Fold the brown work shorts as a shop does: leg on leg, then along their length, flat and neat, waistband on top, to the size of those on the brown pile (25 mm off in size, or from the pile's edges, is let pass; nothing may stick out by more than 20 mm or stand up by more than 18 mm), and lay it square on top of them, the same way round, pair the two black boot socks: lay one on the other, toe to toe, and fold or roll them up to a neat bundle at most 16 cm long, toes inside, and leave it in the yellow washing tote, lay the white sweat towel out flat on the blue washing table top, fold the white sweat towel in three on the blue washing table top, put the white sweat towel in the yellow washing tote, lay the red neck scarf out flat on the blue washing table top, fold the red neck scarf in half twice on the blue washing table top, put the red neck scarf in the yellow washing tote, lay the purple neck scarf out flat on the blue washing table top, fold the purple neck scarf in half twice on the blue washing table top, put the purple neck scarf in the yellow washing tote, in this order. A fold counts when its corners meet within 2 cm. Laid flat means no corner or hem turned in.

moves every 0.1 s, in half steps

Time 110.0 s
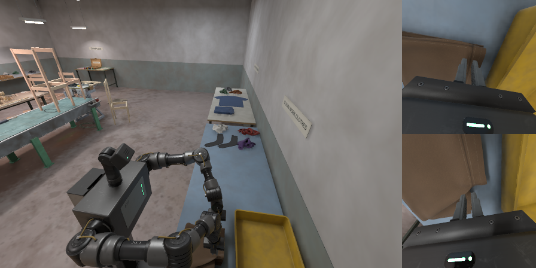C531 R528764369507600499598493483012e484669327 L535765410508600499598492483012e506663460

R546528511502500514503 L545530501502498514503
R532540509502500510500 L531540501502500512500
R517548507501500506500 L514546502501500506496e503548481
R507548503500500502495e500534524 L504544499500500502500e505546493
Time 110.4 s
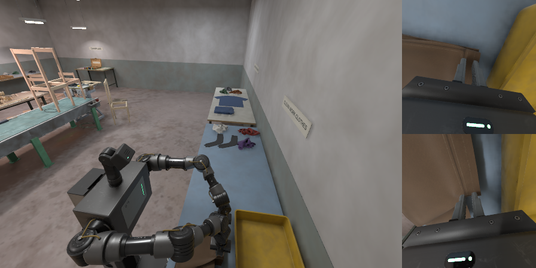C531 R533773370500600500599500483015e485677338 L540774411500600500599500483014e506672454

R500544502 L500538500
R500534500 L500530500
R498530500 L498528500
R502518500 L500516500
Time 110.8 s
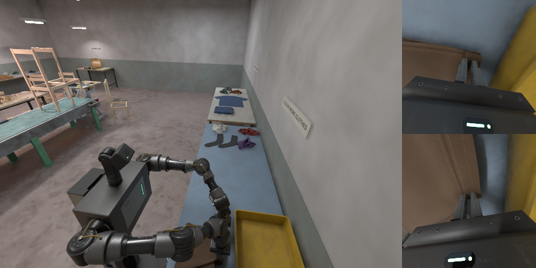C531 R533779370500600500599500483010e485683341 L540780411500600500599500483010e507678453

R500512500 L500510500
hold
hold
R500500500
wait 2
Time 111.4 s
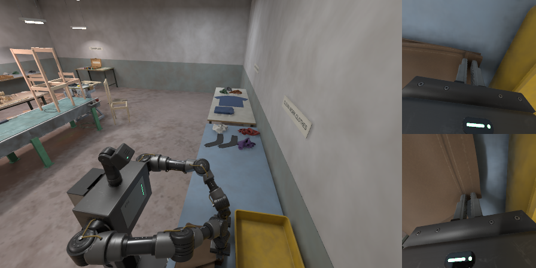C531 R533781371500600500599500483010e485684341 L540781411500600500599500483010e507679453

hold
R500504500 L500504500
R500510500 L500510500
R500514500 L500514500
R500514500 L500514500
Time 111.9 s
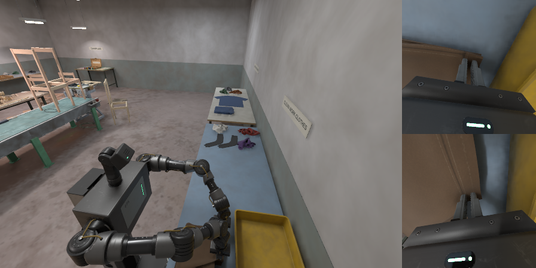C531 R534782371500600500599500483010e485685342 L540782410500600500599500483010e507680452

R500514500 L500514502
R498514498 L500514502
L500514502
hold
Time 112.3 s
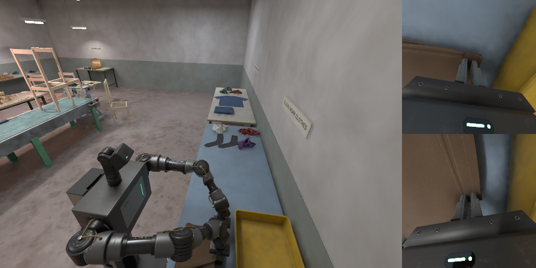C531 R533783371501600500599499483010e485686342 L540783410501600499599499483010e507681452

R502512500500500502500 L500516502
R502514500
L500514502
hold
hold
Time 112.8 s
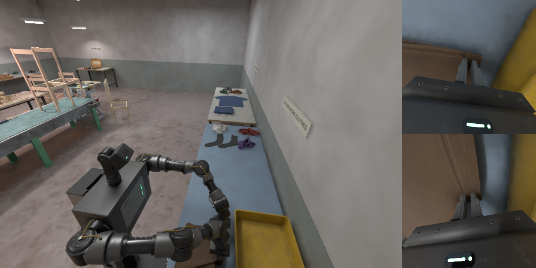C531 R533783371501600500599499483010e485686342 L540783410501600499599499483010e507681452

R500514498 L500516502
hold
hold
R502516500
hold
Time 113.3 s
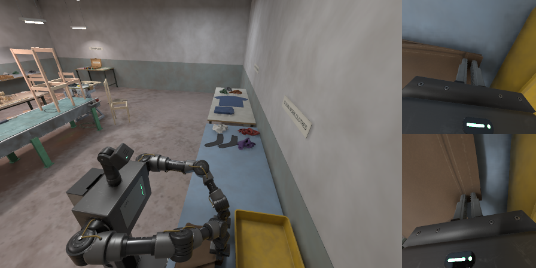C531 R533783371501600500599499483010e485686342 L540783410501600499599499483010e507681452

hold
R500510498 L500510502
R500504498 L500504502
R500494500 L500494502
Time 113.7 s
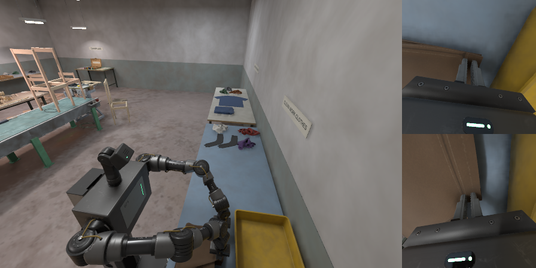C531 R533783371500600500599500483010e485686342 L540783410501600499599499483010e507681452

R500480500 L500480502
R498462500 L500462502502500502500
R494450499 L494450503
R478450491 L478450503
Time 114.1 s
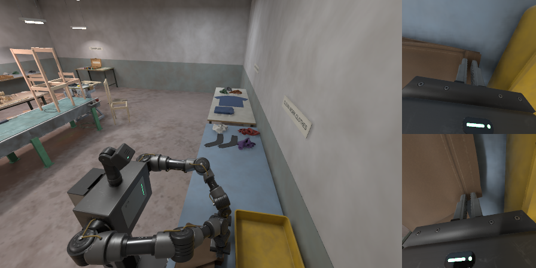C531 R533776371500600500599500483010e485681339 L540776411500600501599500483010e507676453

R461458484498500502500 L464456506
R446472480 L451470508
R437482476 L444482507
R433490474e491476433 L441490509e499480533
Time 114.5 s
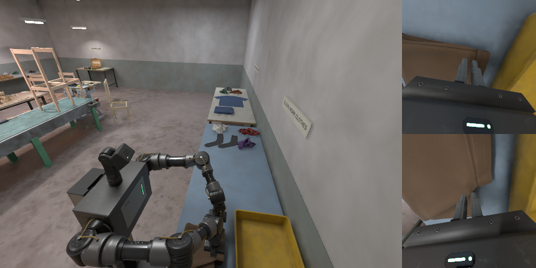C531 R523769367500600499599500483010e485674327 L531769413500600501599500483010e507670460

R433490474 L439492510
R431494476 L435494510500500502500
R432496480 L435496510
R430498483 L435498510
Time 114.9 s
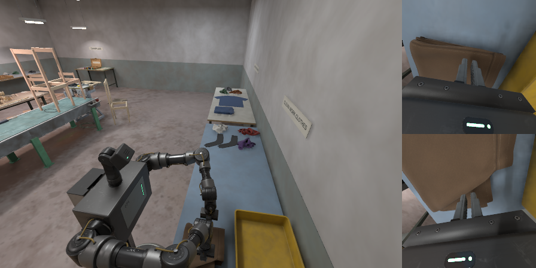C531 R509768362500600499599500483010e483670315 L518768415500600501599500483010e506668466

R431500485 L433500509
R429504487 L431504509
R427508489 L431506509e501500506
R427510489 L431510509e500500498
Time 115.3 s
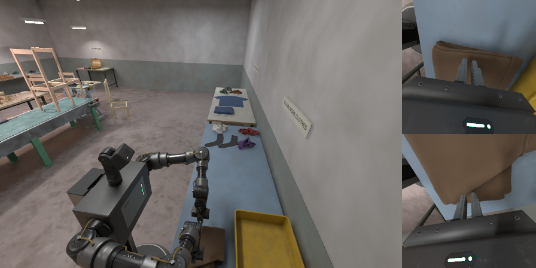C531 R494768359500600499599500483010e481671308 L504768417500600500599500483010e506668469

R430512491 L433512509
R436514494e498508486 L436514508
R445512497e500508498 L444510507
R455512499500500500500e501508496 L454512505
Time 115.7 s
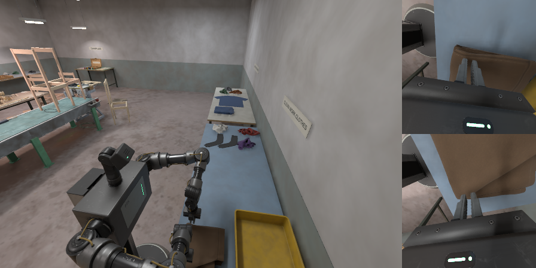C531 R481771358500600499599500483010e480673305 L491771418500600500599500483010e507669467

R465510499e500512502 L464512504
R478506500e500506502 L476506502
R486506498e500504502 L484506503
R494502499
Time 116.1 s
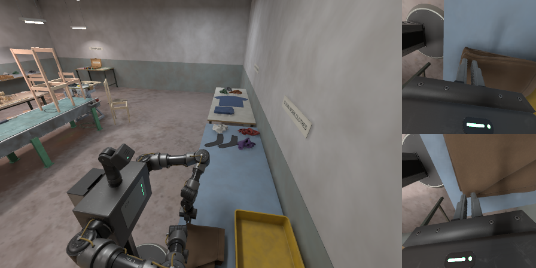C531 R476772358500600500599500483010e480674305 L485772419499600501599501483010e507671466

hold
hold
hold
hold
R503498504
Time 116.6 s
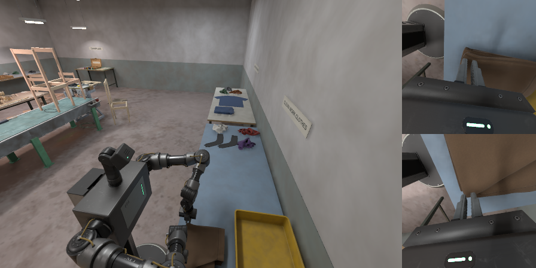C531 R475773358500600500599500483010e480674305 L485773419499600501599501483010e507671466

R507496505
R516496510
R522494513
R531492519
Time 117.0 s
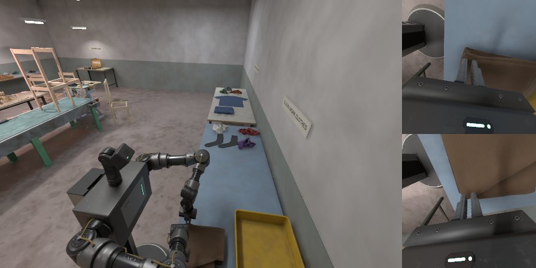C531 R478772360500600499599500483010e481674307 L485773419499600501599501483010e507671466

R538490522 L498498500
R547490527
R553490530
R558490533
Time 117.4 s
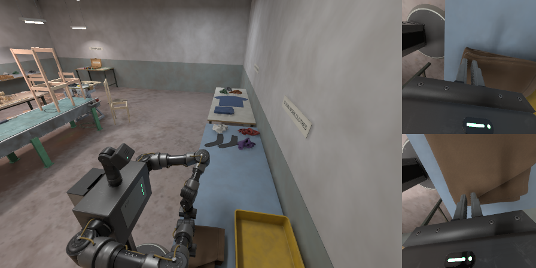C531 R487770365499600499599501483010e482672312 L485772419499600501599501483010e507671466

R560492533 L500500500498500498500
R558494531
R558496531
R558498531
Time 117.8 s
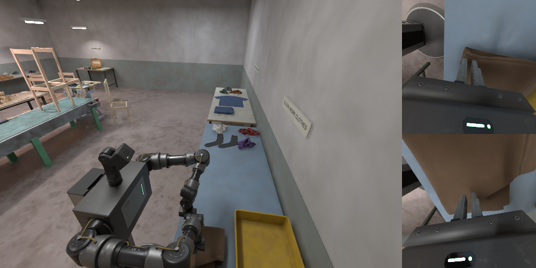C531 R500769372499600499599501483010e484672320 L485772419500600500599500483010e507671466

R560500531502500498500e506496548
R560500531e504498552
R560500531 L500502500
R558502531
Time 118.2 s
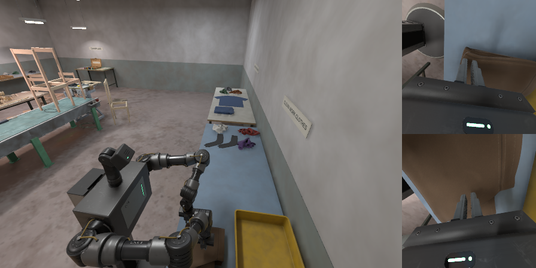C531 R512769378500600500599500483010e485672330 L485773419500600500599500483010e507672466

R559504529 L500502500
R559506529 L500506498
R560506531 L500508500
R560510531500500500500 L500510500
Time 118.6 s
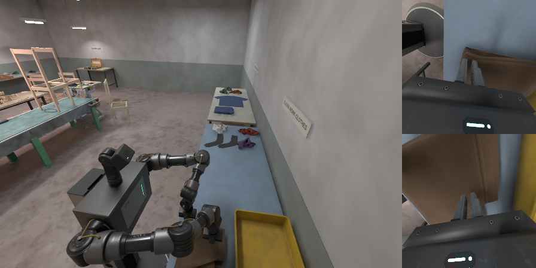C531 R525770384500600500599500483010e485676344 L485773419500600500599500483010e507672466

R553516528 L498512500
R538528522 L498518500
R522536513 L500524500
R511538506 L500524498
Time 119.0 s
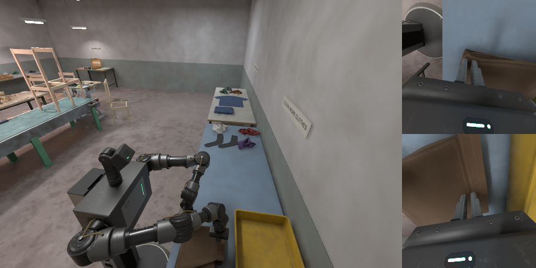C531 R533775389499600500599501484010e482684359 L485777419500600500599500483010e507676466

R504532501 L500518498
R502522500 L500512498
R500514500 L500506500
hold
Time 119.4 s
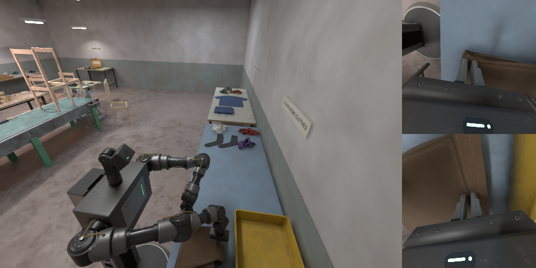C531 R534780389499600500599501483010e482688361 L485780419500600500599500483010e507679466

hold
hold
hold
L500502500
L500502498
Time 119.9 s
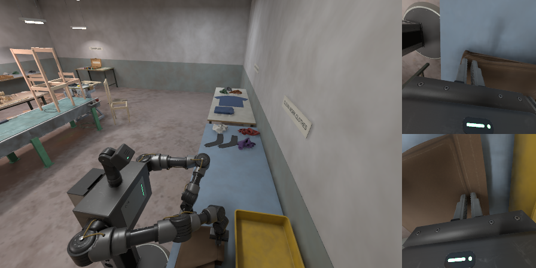C531 R534780389500600500599500483010e482688361 L485780419500600500599500483010e507679466

hold
hold
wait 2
R500504500 L500504500
R500508500 L500506500
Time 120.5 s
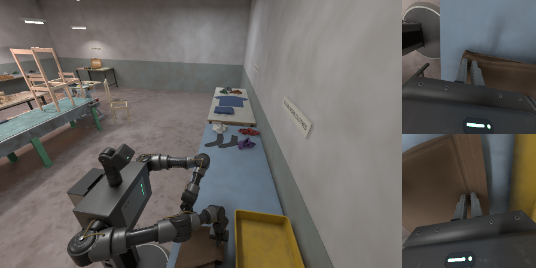C531 R534780389500600500599500483010e482689361 L485781419500600500599500483010e507679465

R500512500 L500508500
R500512500 L500510500
R500510500 L500510500
R500510500
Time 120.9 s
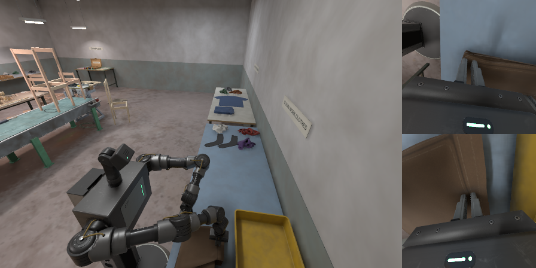C531 R533782389500600500599500483010e481690362 L484782419500600499599500483011e507680465

R502510500
R502510500 L504508501
hold
L504508501
hold
R500512500 L504510501
hold
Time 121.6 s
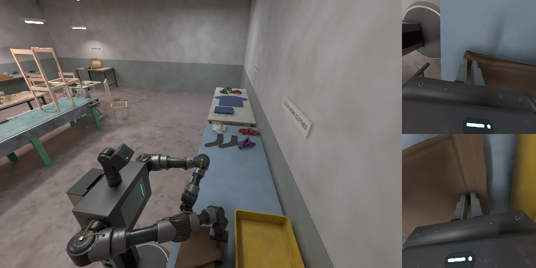C531 R533782389500600500599500483010e481691362 L484782419500600499599500483011e507680465

hold
L506508501
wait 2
R500506500 L506504501
R500498498500500502503 L506498501500500500503
R502486498 L506486501
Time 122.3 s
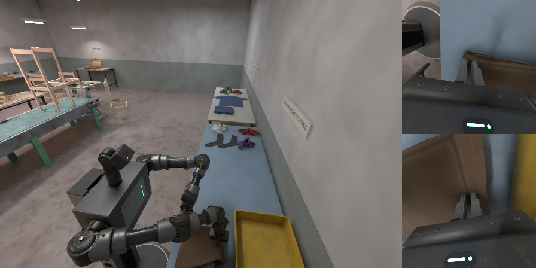C531 R534782389500600500599500483011e481690362 L484781419499600500599501483011e507680466

R500472498500500500509 L504472501502500498509
R498454498500500500500 L502456502
R495442495500500500506 L500444502500500500506
R489434483 L505436503
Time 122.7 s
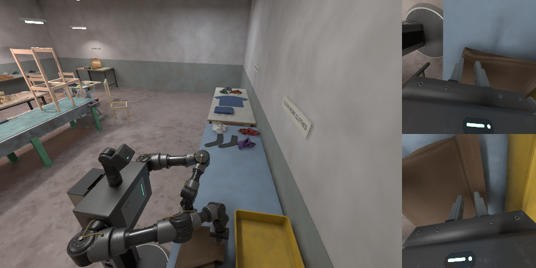C531 R533772388500600500599500483025e483683358 L485772419500600500599500483025e507673467

R482432475500500502504 L509432507500500500504
R474436462 L509436509e490438516
R462446451500500502503 L509448509502500500503
R455454444500500500500 L510458511
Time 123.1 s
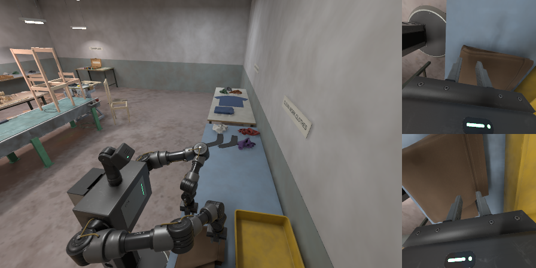C531 R527759380500600500599500483032e485671343 L487759421501600500599499483032e505661470

R450464441500500500503 L508466511500500500503
R450470441e492466410 L508470511
R448476439500500502503e486466411 L510474513500500500503
R445480436e485476417 L510480513
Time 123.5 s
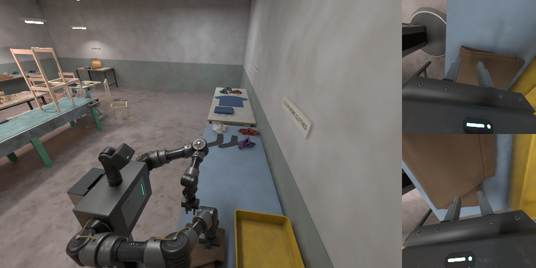C531 R516753368500600500599500483038e483663323 L489753423501600500599499483038e503656475

R445484436e481480420 L508484511
R445486434e476470427 L510486511
R445490436500500502504e473468431 L510488511500500500504
R446492438e471476432 L508492511
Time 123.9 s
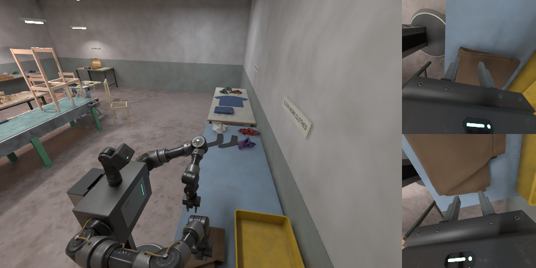C531 R505751354500600500599500483042e478658307 L491750426500600500599500483042e502654478

R446494440 L508494511
R451496445 L507496509
R458496450 L507496509
R467498461 L505498507
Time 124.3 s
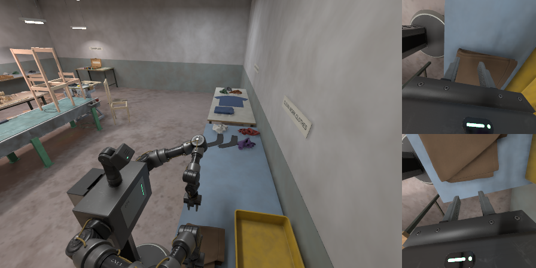C531 R495750343500600501599500483042e472656294 L493750428500600500599500483042e502653481

R475500470498500500503 L503500506500498500503
R483500480 L503500506
R488500488 L501500504500500500500
L500500502
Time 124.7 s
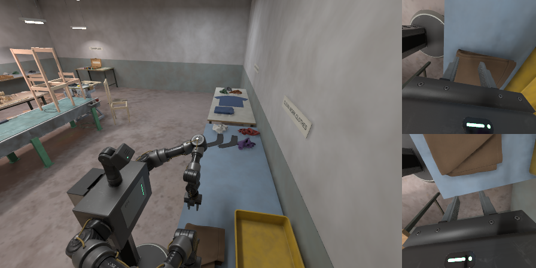C531 R492750340500600500599500483045e469655289 L493750428500600500599500484045e501653482

hold
hold
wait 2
B500500502
B501500506
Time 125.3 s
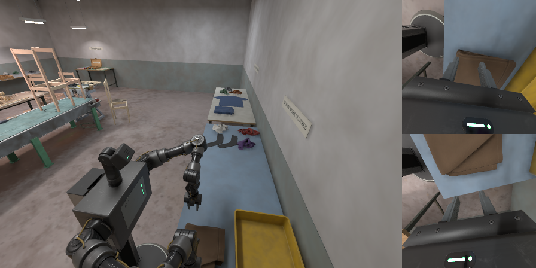C531 R492750340500600500599500484045e469655289 L493750429500600500599500484045e501653482

B501500513
R500500500 B501500520
R500500502 B502500527
B502500533
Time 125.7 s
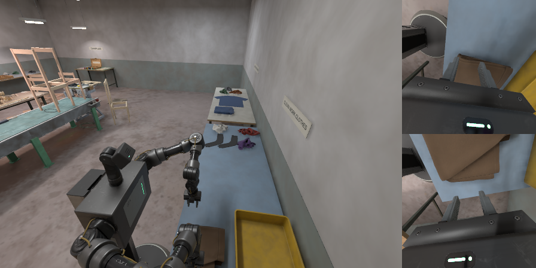C531 R497750347500600500599500490045e476656294 L492750436500600500600500490045e497653488

B502500540
L500500502 B503500546
B504500551
R500500502 B504500557
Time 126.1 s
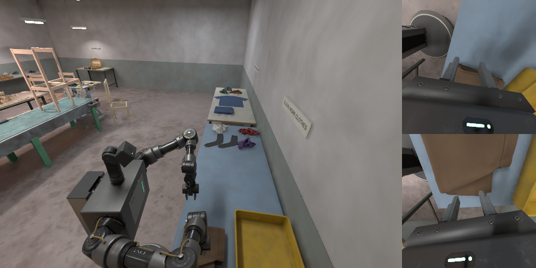C531 R505750363500600500600500504045e491656307 L487750450500600500600500504045e486653503

B504500562
L498500502 B504500567
R498498502 B504500570
B505500573
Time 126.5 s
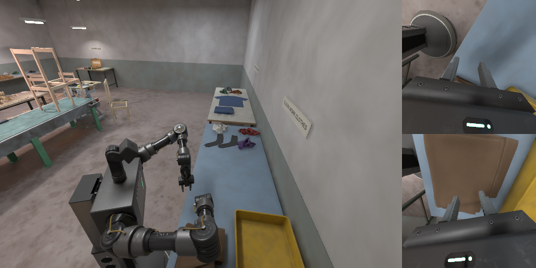C531 R512750389500600500597500524045e509656330 L477750470500600500597500525045e466653521

B505500578
R500500500500498500500 B505500581
B506500582
B506500584
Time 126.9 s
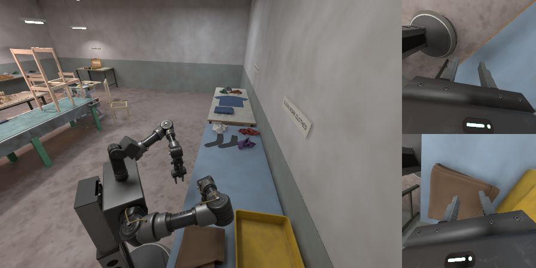C531 R514750420500600499588500548045e525656361 L461750491500600500588500547045e438653537

B506500585
B506500587
B506500588
L498500500 B505500587
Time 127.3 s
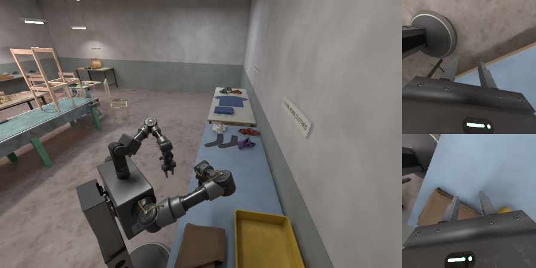C531 R508750452500600499573501569045e533656399 L438750507500600500573500568045e405653546

B505500584
B506500582
B506500579
B505500578
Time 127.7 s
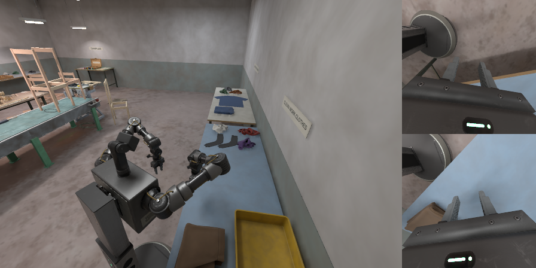C531 R494750480500600499554501584045e532656435 L413750517500600500555500584045e371653546

B505500576
B505500570
B505500566
B504500561
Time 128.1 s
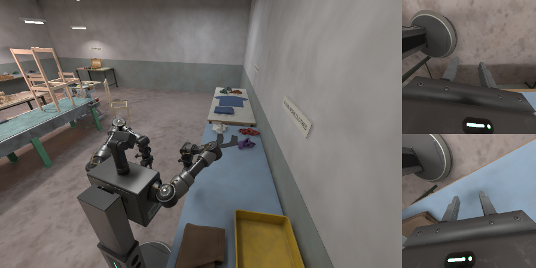C531 R478750501500600499536500593045e524656465 L391750520500600500536500593045e343653540

B504500557
B503500549
B503500545
R502500498 L502500500 B503500538
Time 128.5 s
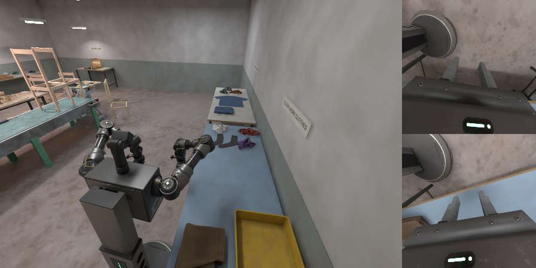C531 R464750514500600499522500598045e514656486 L375750520500600500522500598045e323653532

B503500532
B502500525
R502500500 B501500518
R502500498500502500500 L502498498 B501500511
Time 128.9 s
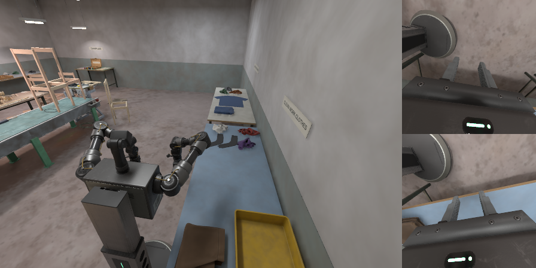C531 R457750519500600499515500599045e508656496 L368750519500600500515500599045e314653527

hold
R502500500 B502500501
L502500502 B504500500
B508500500
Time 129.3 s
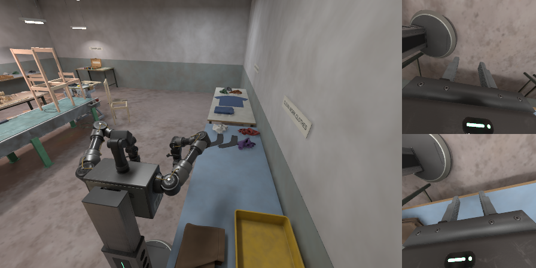C531 R457750520500600500515500599045e507656498 L368749520500600501515499599045e314653527

B512500500
B516500501
B520500501
B524500502
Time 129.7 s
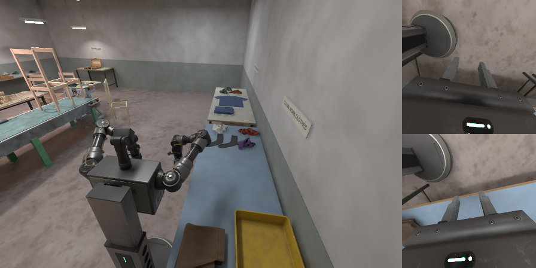C531 R458750527500600500515500599045e508656504 L369750527500600501515499599045e315653534

B526500502
B530500502
B534500502
B536500502
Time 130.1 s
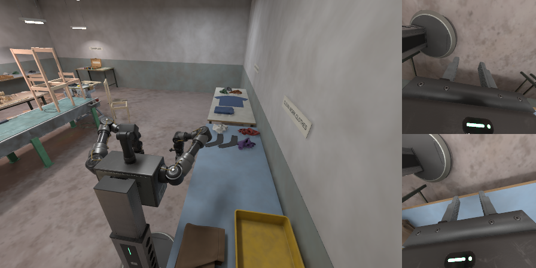C531 R460750541500600500515500599045e510656517 L371749541500600501515499599045e317653546

B539500501
L500500500 B543500501
B546500501
B548500501
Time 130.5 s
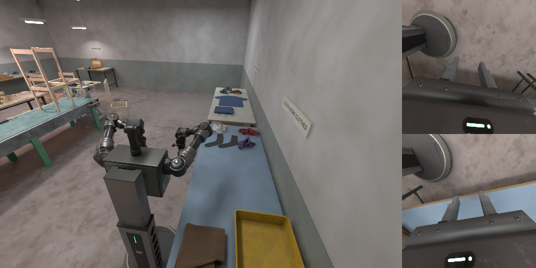C531 R462750560500600500515500599045e513656535 L373750559500600501515499599045e319653564

B552500501
B555500501
B558500501
B559500501
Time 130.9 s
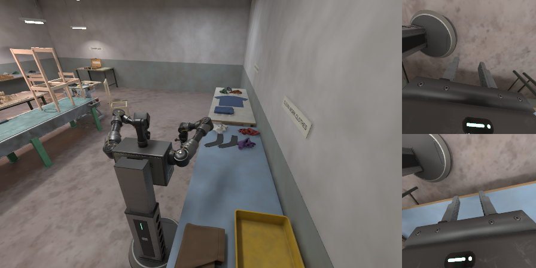C531 R466750584500600499515500599045e516656559 L377750583500600500514500599045e322653587

B561500501
B564500501
B567500501
B568500501
